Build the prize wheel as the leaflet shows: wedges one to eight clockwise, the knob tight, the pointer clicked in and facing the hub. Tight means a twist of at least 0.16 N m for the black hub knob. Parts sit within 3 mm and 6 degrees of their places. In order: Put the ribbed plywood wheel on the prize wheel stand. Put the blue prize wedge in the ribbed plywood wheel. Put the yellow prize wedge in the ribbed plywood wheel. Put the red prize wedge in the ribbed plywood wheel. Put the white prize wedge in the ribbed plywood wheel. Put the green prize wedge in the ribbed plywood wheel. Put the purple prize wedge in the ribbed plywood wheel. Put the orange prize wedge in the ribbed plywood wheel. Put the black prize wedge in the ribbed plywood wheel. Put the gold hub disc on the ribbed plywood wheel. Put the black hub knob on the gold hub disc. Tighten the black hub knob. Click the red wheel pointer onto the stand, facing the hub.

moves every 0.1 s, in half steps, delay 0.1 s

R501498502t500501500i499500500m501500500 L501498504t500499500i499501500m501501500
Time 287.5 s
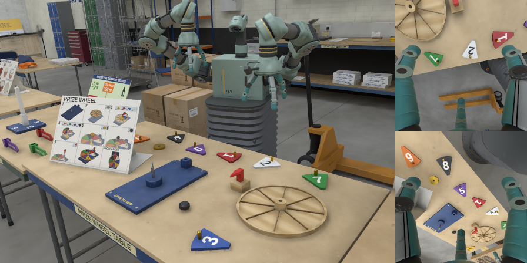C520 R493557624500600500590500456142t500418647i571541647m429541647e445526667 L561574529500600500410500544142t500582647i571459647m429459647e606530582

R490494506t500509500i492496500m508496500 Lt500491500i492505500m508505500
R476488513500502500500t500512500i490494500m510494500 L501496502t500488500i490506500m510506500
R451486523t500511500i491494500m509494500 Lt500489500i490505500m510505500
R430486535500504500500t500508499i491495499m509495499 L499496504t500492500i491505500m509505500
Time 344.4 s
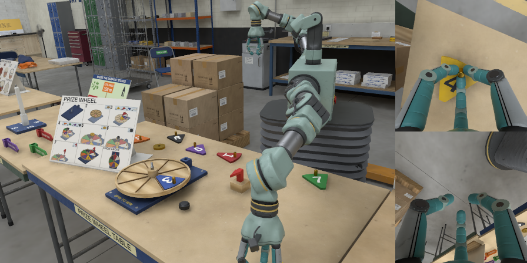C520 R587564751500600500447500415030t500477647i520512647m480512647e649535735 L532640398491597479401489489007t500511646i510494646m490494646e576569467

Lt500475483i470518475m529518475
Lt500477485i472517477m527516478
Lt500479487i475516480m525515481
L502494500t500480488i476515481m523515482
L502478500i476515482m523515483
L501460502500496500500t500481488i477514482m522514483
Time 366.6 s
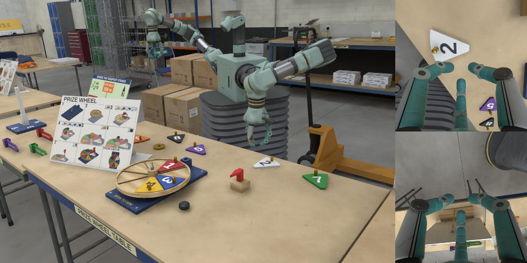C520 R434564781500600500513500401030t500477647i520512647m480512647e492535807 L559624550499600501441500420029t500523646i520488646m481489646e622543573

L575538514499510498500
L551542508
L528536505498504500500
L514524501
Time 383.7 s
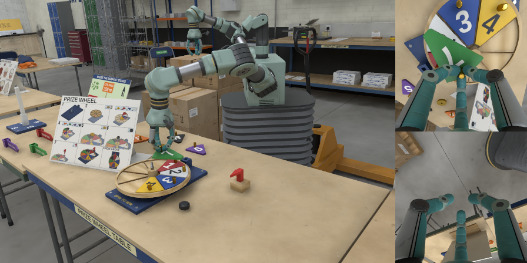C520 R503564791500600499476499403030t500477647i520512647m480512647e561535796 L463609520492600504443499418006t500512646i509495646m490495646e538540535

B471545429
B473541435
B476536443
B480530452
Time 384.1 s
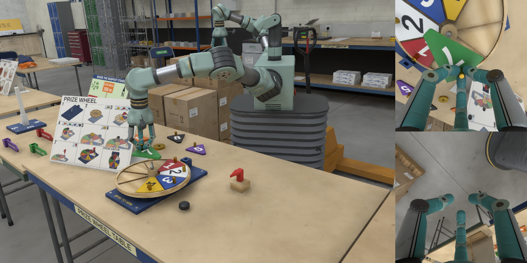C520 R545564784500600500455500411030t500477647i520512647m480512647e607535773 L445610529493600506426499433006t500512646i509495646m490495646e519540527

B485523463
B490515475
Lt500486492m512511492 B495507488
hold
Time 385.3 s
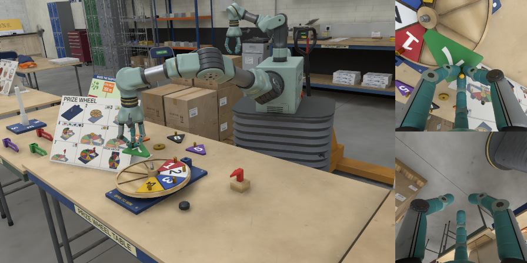C520 R558564780500600500448500415030t500477647i520512647m480512647e621535764 L439610534494600506421499439006t500512646i509495646m490495646e512540525

L489506510
L489522510500502500500i489510492m511510492
L492540506
L497552503
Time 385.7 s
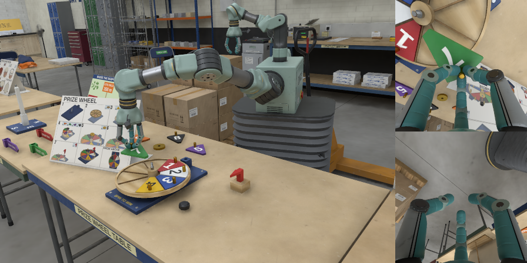C520 R558564780500600500448500415030t500477647i520512647m480512647e621535764 L437614535494600506420499440006t500512646i509495646m490495646e510542526

L500554502500502502500
L502544500
L502532499
L502516500
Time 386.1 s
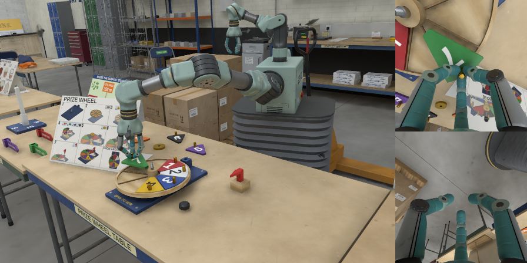C520 R558564780500600500448500415030t500477647i520512647m480512647e621535764 L436623535493600506420498440006t500512646i509495646m490495646e508546525

hold
L504498501
hold
hold
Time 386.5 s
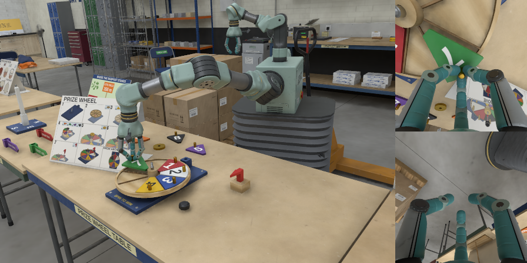C520 R558564780500600500448500415030t500477647i520512647m480512647e621535764 L436624535493600506420498440006t500512646i509495646m490495646e508546525

L501504496498500493500
L501510496495500488500
L500512498
L502510499
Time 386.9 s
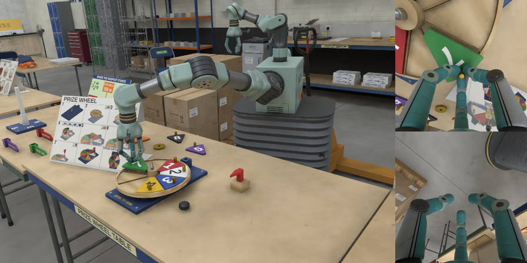C520 R559564780500600500448500415030t500477647i520512647m480512647e621535764 L436625535498600504420501440006t500512646i509495646m490495646e506547527

L505506497499500498500
L508502494
L507502496495500495500
L504506499493500494500t500485491
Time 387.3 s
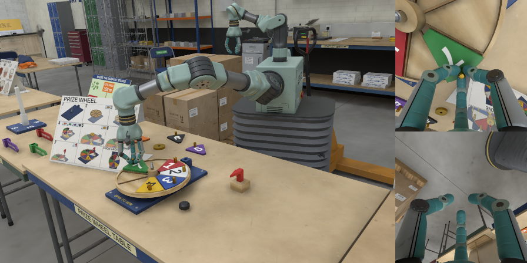C520 R559564780500600500448500415030t500477647i520512647m480512647e621535764 L437627534500600503420502440006t500512646i509495646m490495646e505547529

L500508502492500492500
L499506504494500492500
L499502504495500495500m512511491
hold
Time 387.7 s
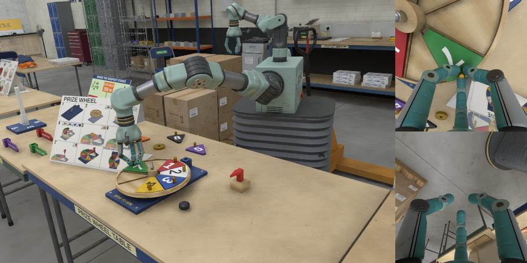C520 R558564780500600500448500415030t500477647i520512647m480512647e621535764 L437628534505600499420503440006t500512646i510495646m490495646e502548532

Lt500484491i488511491m513512491
Lt500482489i485513488m515513488
Lt500483491i487512491m513512491
Lt500487493i490509493m510509493
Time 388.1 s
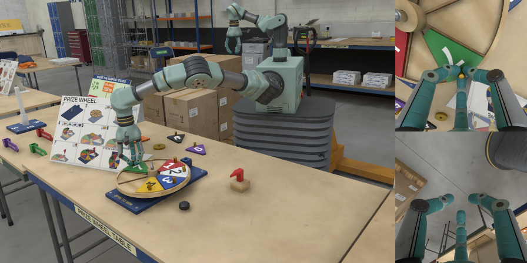C520 R559564780500600500448500415030t500477647i520512647m480512647e621535764 L437628534505600498420503440006t500512645i510496646m490495645e501548533

Lt500496498i497503498m503503498
L502496499t500501500i501500500m499500500
Lt500502500i502499500m498499500
L502494499t500503500i503499500m497499500
L502486499t500504500i503498500m497498500
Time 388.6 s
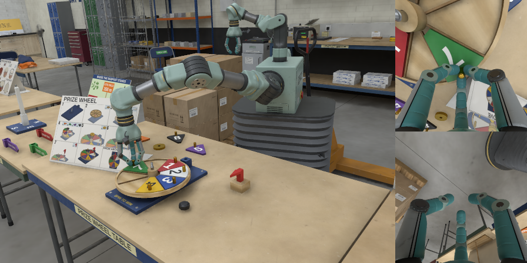C520 R558564780500600500448500415030t500477647i520512647m480512647e621535764 L437628534505600498420503440011t500514646i512494646m488494646e501547533

L502476500t500509500i508495500m492495500
L504466501t500507500
L509460504500502500500
L528456513502504500500t500501501m497498501
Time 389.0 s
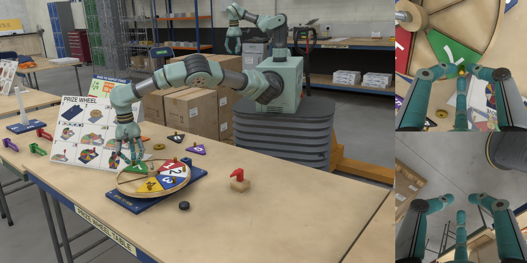C520 R558564780500600500448500415030t500477647i520512647m480512647e621535764 L437624534505600498420503440026t500522646i518490646m482490646e502545534

L549456526504506501500
L575466539504508501500i501499500
L595478550504510499500e563472451
L603490560504512499500
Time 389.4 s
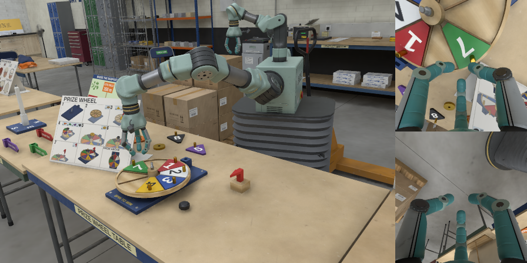C520 R558564780500600500448500415030t500477647i520512647m480512647e621535764 L446617540504600499417503444030t500523647i520489646m480489647e512538527

L603496566506512499500
L598498571506512499500
L595498576506510499500
L587498583504510499500
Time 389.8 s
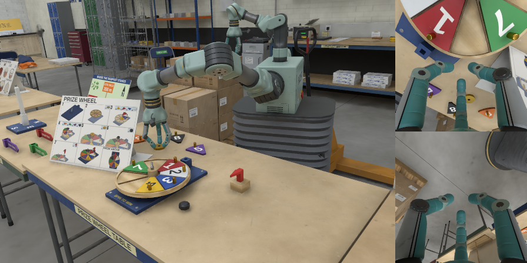C520 R559564780500600500448500415030t500477647i520512647m480512647e620535764 L465617552504600503413505450030t500523647i520489646m480489647e523535519

L582498588504510499500
L576498594505512497500
L569496599507512498500
L562498603507512498500
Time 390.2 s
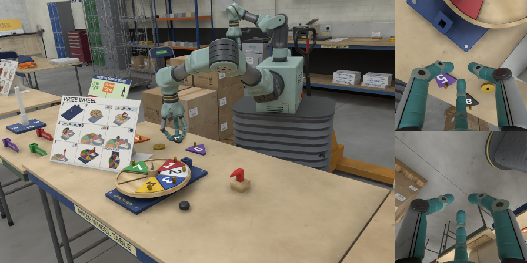C520 R559564780500600500448500415030t500477647i520512647m480512647e620535764 L478617567504600504411506456030t500523647i520489646m480489647e524533520

L555500606506510499500
L549514604506510499500
L545530597506510499500
L533548576507510498500
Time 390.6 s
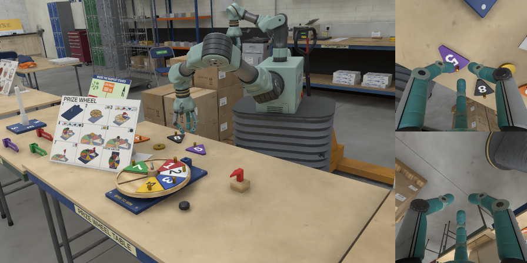C520 R559564780500600500448500415030t500477647i520512647m480512647e620535764 L489618589505600507407507463030t500523647i520489646m480489647e516528531

L523560551507508498500
L512560528506506499500e456532522
L505550512
L503534503504502501500
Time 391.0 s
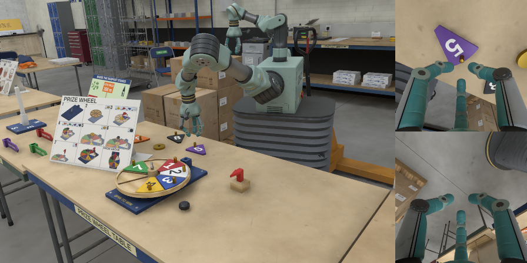C520 R558564780500600500448500415030t500477647i520512647m480512647e621535764 L493629598507599509406509468030t500523647i520489646m480489647e508532537

L502520500
hold
hold
hold
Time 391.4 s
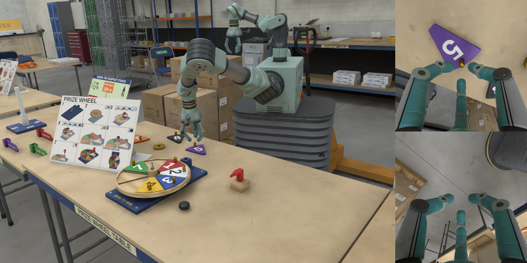C520 R559564780500600500448500415030t500477647i520512647m480512647e621535764 L493633599507599511406510468030t500523647i520489646m480489647e506534537

hold
hold
L499498496
hold
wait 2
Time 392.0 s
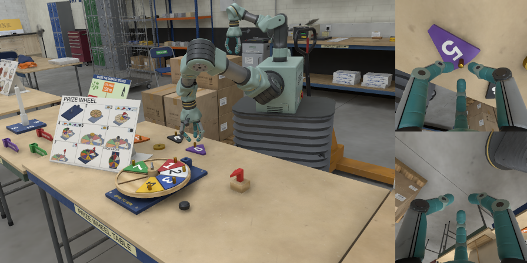C520 R559564780500600500448500415030t500477647i520512647m480512647e621535764 L493633598507599511406510468030t500523647i520489646m480489647e506534537

L502516499t500495500i497501501m504502500
L502534499t500488500i490505501m511506500
L504540499i490506500
L502532499t500494499i494503499m505503499
L502518499t500498499i497502499m503501499
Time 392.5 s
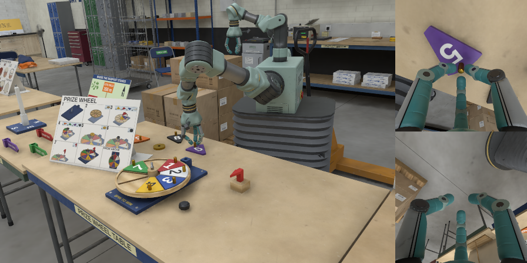C520 R559564780500600500448500415030t500477647i520512647m480512647e621535764 L493638598507599511406510468013t500513647i514492648m487493647e504536538

Lt500494497i492505496m508504496
Lt500489495i486508492m514508492
Lt500486492i482510488m518510488
Lt500487493i482510489m517510489
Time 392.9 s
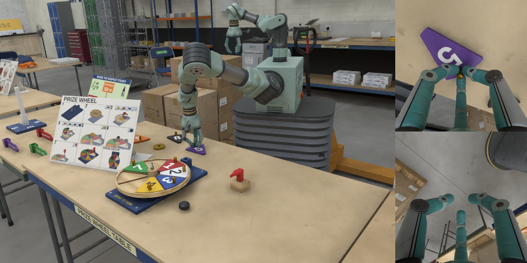C520 R559564780500600500448500415030t500477647i520512647m480512647e621535764 L493640598507599511406510468007t500510646i511494646m490494646e503538539

Li483509490m516509490
Lm517509490
L500494498i482510489m517509489
L500480498500498500500
L501462496500494500500
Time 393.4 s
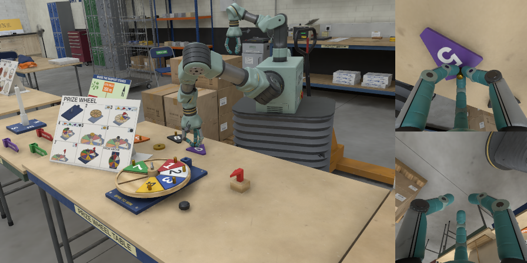C520 R559564780500600500448500415030t500477647i520512647m480512647e621535764 L493640598507599511406510469006t500509645i511494646m490494646e503537539

L498436491500482502500
L493416480500470502500
L480402456500458502500
L469400433501452502500
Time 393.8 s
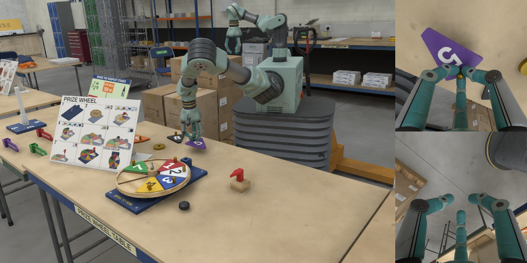C520 R559564780500600500448500415030t500477647i520512647m480512647e621535764 L492628596504599511411509456006t500509645i511494646m490495646e512531532

L456412411501448502500
L447428397500446502500
L441448385500444500500
L438460380500444502500
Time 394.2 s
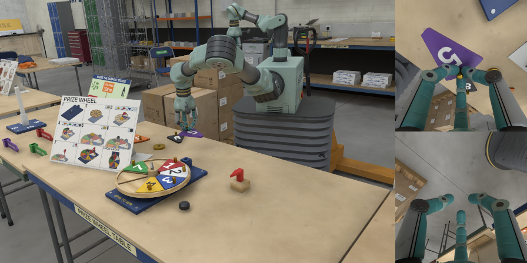C520 R559564780500600500448500415030t500477647i520512647m480512647e620535764 L483613580499599513430508429006t500509645i511494646m490495646e527532519

L437472376498444501500
L435480375498446501500e526514476
L436488373498446501500e514516483
L436494373496444501500e505514489
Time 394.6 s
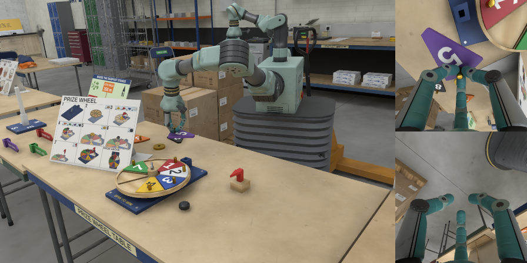C520 R559564780500600500448500415030t500477647i520512647m480512647e620535764 L473608561494599512455508411006t500509645i511494646m490495646e533534514

L436496372495444503500
L436498373495444503500
L436498373495444503500i481509488
L435498375496444501500
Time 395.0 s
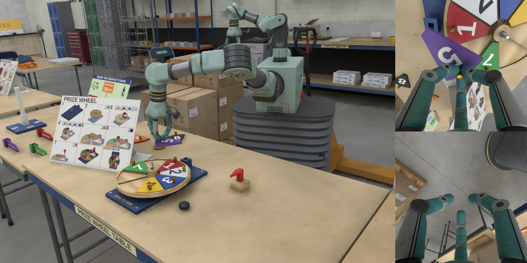C520 R559564780500600500448500415030t500477647i520512647m480512647e620535764 L459608535489599508493507401006t500509645i511494646m490495646e532538512

L435498375495446503500
L437498376497446503500
L439504378497446503500
L441514385496446501500
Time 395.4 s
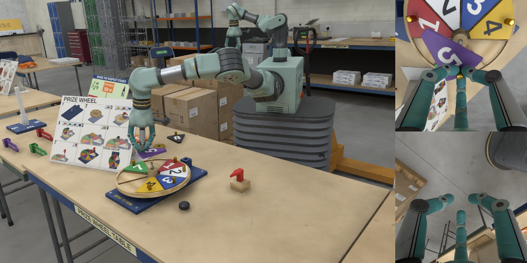C520 R558564780500600500448500415030t500477647i520512647m480512647e620535764 L448608514487599503523506403006t500509645i511494646m490495646e526540514

L454538411496452501500
L467558439496460501500
L484564465497470503500
L494556482497480503500
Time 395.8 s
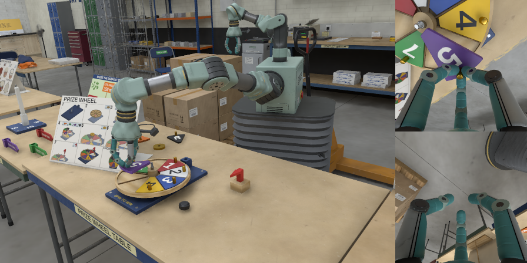C520 R558564780500600500448500415030t500477647i520512647m480512647e620535764 L439614497487599498552505415006t500509645i511494646m490495646e514548519

L499538494500490502500
L502522500
L502508500500498500500
hold
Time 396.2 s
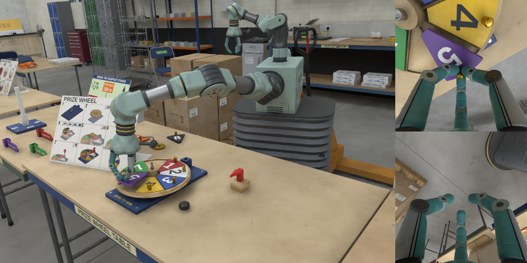C520 R559564779500600500448500415030t500477647i520512647m480512647e621535764 L438623494487599496559505420006t500509645i511494646m490495646e512553519

hold
hold
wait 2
L505494503
hold
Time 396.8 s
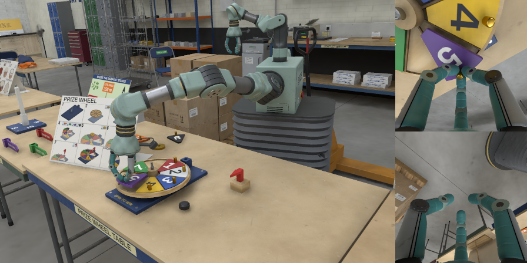C520 R558564780500600500448500415030t500477647i520512647m480512647e621535764 L438623494487599496560504420006t500509645i511494646m490495646e512553519

hold
hold
hold
L504504499501500502500
L505512497505498503500
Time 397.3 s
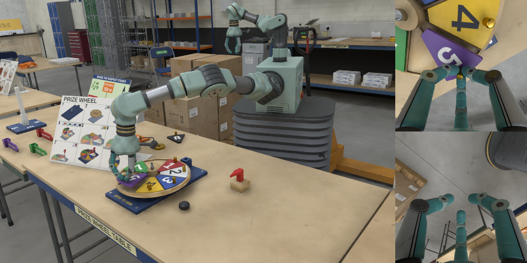C520 R558564780500600500448500415030t500477647i520512647m480512647e621535764 L438623495486599496560505420006t500509645i511494646m490495646e512553518

L505516497
L504512499
L505506503502500500500
L507502506502500499500
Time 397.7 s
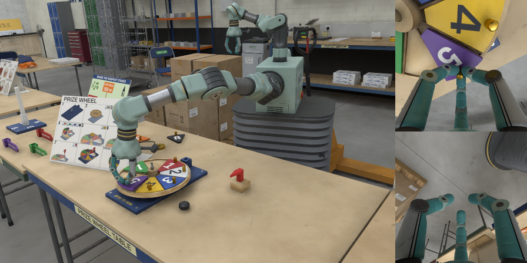C520 R558564779500600500448500415030t500477647i520512647m480512647e621535764 L438626494485599498560507421006t500509645i511494646m490495646e513555517

L507504506505500495500
L504506501506500493500
L500506498508500492500
L499506498508500494500
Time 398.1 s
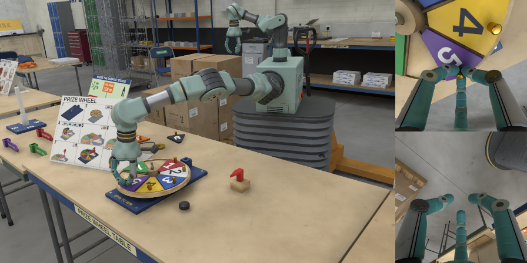C520 R559564780500600500448500415030t500477647i520512647m480512647e621535764 L439628495489599501561508421006t500509645i511494646m490495646e511556518

hold
hold
hold
L504496501t500491495i485507491m514506492
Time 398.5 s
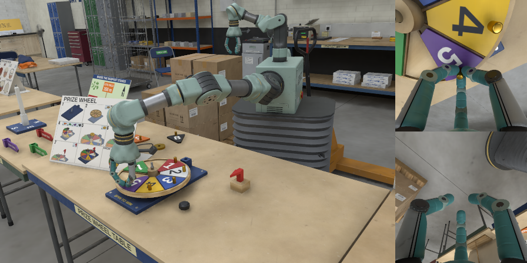C520 R558564780500600500448500415030t500477647i520512647m480512647e621535764 L438628495491600504561509421006t500509645i511494646m490495646e508559521

L504494501t500497499i495503498m505502498
Lt500501500i501500500m499500500
L504492501t500502500i502499500m498499500
L504484501t500503499i502498499m497499499
L504476501500502500500t500504500i503498500m497498500
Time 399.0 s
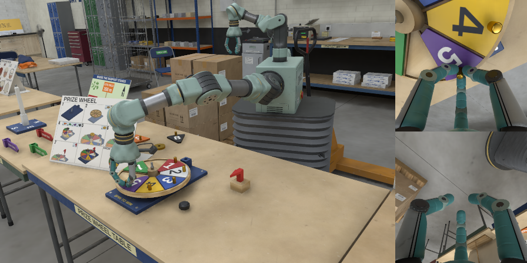C520 R558564780500600500448500415030t500477647i520512647m480512647e621535764 L438628495491600504561509421010t500511646i512493647m488494646e508559521

L502464500t500510500i508495500m492495500
L504456501500506498500t500509501i506496501m493496501
L511440505500510498500
L522426510499516498500i502499500
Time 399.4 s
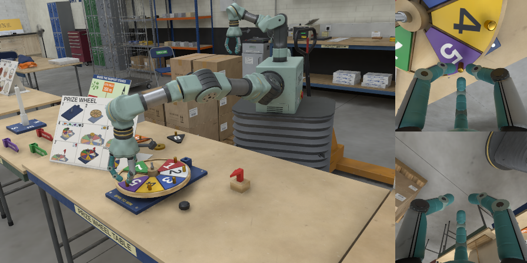C520 R558564780500600500448500415030t500477647i520512647m480512647e621535764 L438623495491600504560509420025t500520646i518489646m482490646e507557522

L539422518499520498500t500501500m499499500
L555428521499522498500t500501500e560444471
L566438526499524498500e572446466
L577450531499524498500e580446466
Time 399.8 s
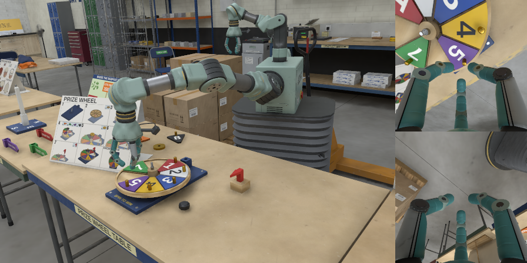C520 R558564780500600500448500415030t500477647i520512647m480512647e621535764 L446609498493600504548507413030t500523646i520488647m480489646e518545517

L588460538497526495500e588448468
L601472543497526495500e596454468
L610480547497528495500e602462469
L618488549497530495500e605464476
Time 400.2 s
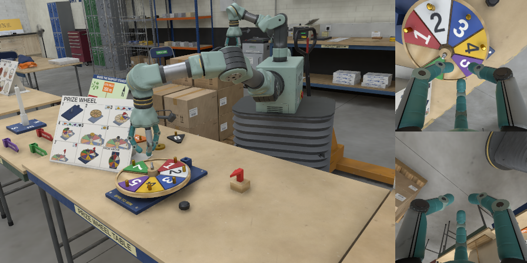C520 R558564780500600500448500415030t500477647i520512647m480512647e620535764 L462602504496600503533505406030t500523646i520488647m480489646e537536510

L620494549497532495500
L620498549497532495500
L616500548497530495500
L607502544499526496500
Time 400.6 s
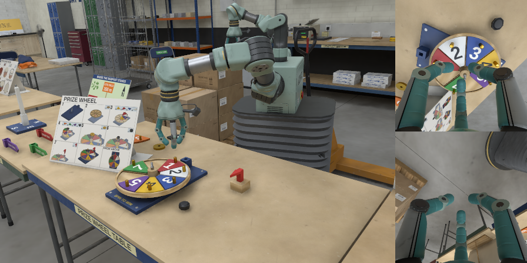C520 R559564780500600500448500415030t500477647i520512647m480512647e620535764 L481602512498600502516502401030t500523646i520488647m480489646e552532508

L592504538499524498500
L573506530499518498500
L556508524499512498500
L537508515500506498500
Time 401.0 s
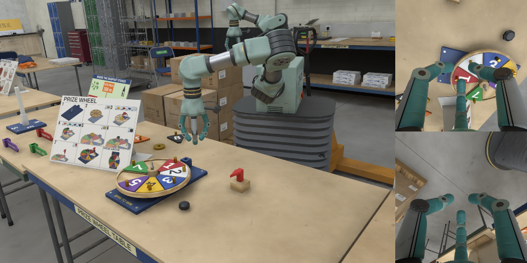C520 R559564780500600500448500415030t500477647i520512647m480512647e620535764 L498603520499600500501500400030t500523646i520488647m480489646e566528508

L523506508
L512504503
hold
hold
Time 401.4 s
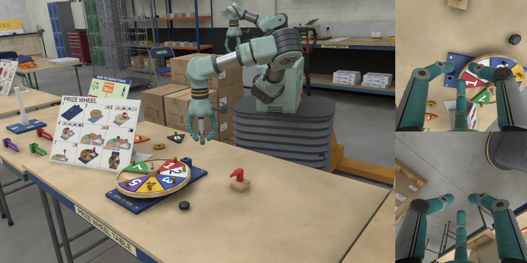C520 R559564780500600500448500415030t500477647i520512647m480512647e620535764 L503604522500600500498500400030t500523646i520488647m480489646e570528508

hold
hold
hold
L500498498
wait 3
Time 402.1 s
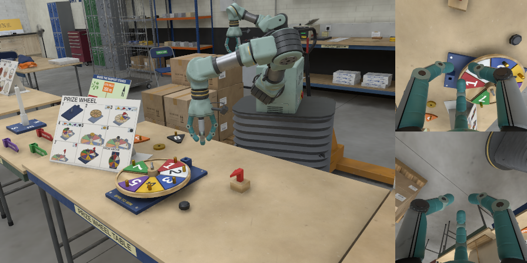C520 R559564780500600500448500415030t500477647i520512647m480512647e620535764 L503604522500600500498500400030t500523646i520488647m480489646e570528508

Le498514491
Le500542473
Le499570461
Le496582456
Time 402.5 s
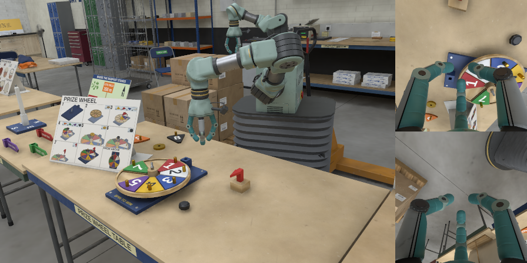C520 R559564780500600500448500415030t500477647i520512647m480512647e620535764 L503604522500600500498500400030t500523646i520488647m480489646e571534504

Le489586460
Le486582466
Le482580471
Le479576476
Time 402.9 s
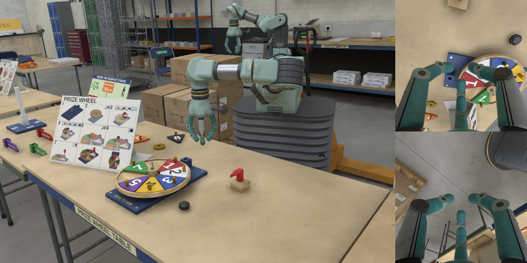C520 R559564780500600500448500415030t500477647i520512647m480512647e620535764 L503604522500600500498500400030t500523646i520488647m480489646e569550497

L502500499e478574480
Le475568486
Le474562490
L502498500e473560492
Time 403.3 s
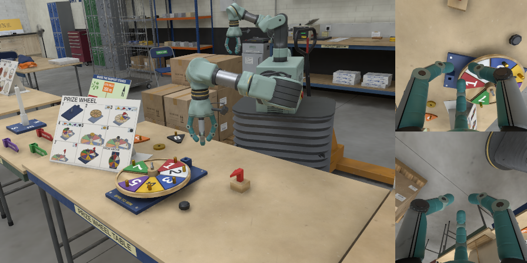C520 R559564780500600500448500415030t500477647i520512647m480512647e620535764 L503605522500600500498500400030t500523646i520488647m480489646e567560495

Le475554494
Le476546496
Le476542498
Le475538500
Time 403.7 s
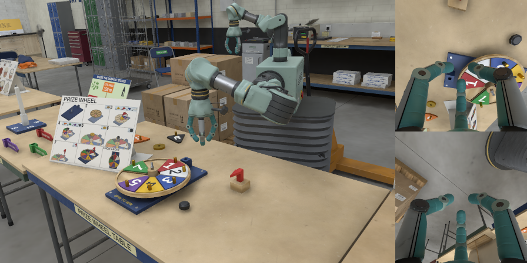C520 R558564780500600500448500415030t500477647i520512647m480512647e620535764 L503604522500600500498500400030t500523646i520488647m480489646e563570493

Le475538500
Le477532501
hold
hold
